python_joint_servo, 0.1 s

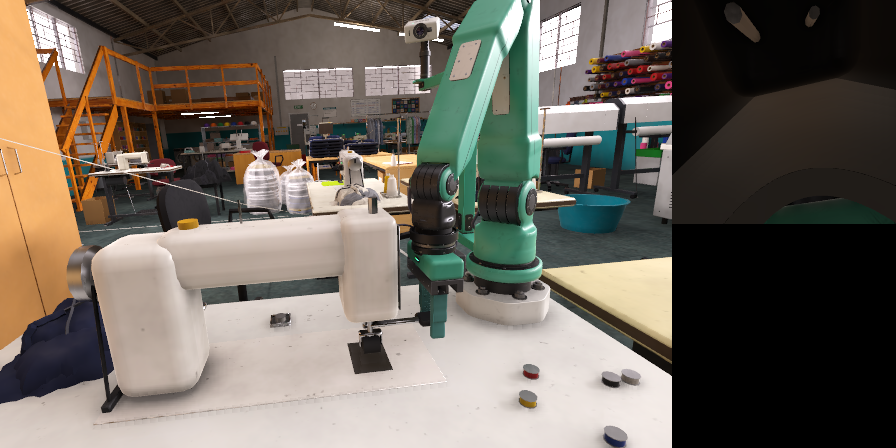R joints -37 3 146 31 36, 202 150 825, 1 1 -100, 0 -100 -1, 36. Camera 390 651 1121, -9 -97 -24, -99 11 -6
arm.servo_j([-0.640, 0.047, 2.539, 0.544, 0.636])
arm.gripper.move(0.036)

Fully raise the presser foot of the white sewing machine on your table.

arm.servo_j([-0.635, 0.043, 2.540, 0.548, 0.631])
arm.gripper.move(0.072)
